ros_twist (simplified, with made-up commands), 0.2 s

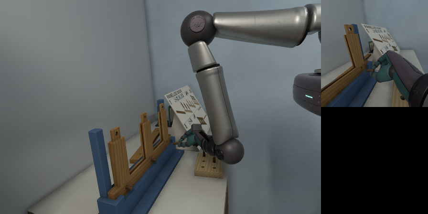R 511 -55 87, 82 -20 -54, 6 -91 42, 0, tips 15 37 124, 16 58 125, 6 45 65, -10 42 58, -22 41 52. Base. Camera 314 571 377, 39 -90 -21, -92 -38 -9

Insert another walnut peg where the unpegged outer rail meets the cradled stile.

twist: {linear: {x: 0.064, y: -0.018, z: -0.018}, angular: {x: 0.19, y: -0.38, z: -0.16}}
gripper: {position: 0.000}
thumb: {thumb_x: 0.000, thumb_y: 0.000, thumb_z: 0.000}
index: {index_x: 0.000, index_y: 0.000, index_z: 0.000}
middle: {middle_x: 0.000, middle_y: 0.000, middle_z: 0.000}
ring: {ring_x: 0.000, ring_y: 0.000, ring_z: 0.000}
little: {little_x: 0.000, little_y: 0.000, little_z: 0.000}
cmd_vel: {linear: {x: 0.000, y: 0.000}, angular: {z: 0.00}}
